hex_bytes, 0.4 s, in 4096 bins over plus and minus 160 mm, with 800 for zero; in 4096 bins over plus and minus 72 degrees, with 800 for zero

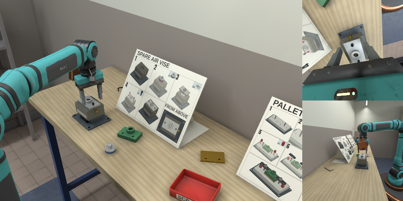R -273 674 1133, 0 100 0, -82 0 -57, 67. Camera 1678, -1 52 85, 100 3 0

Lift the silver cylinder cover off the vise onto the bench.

7118337F98007F5CCA000
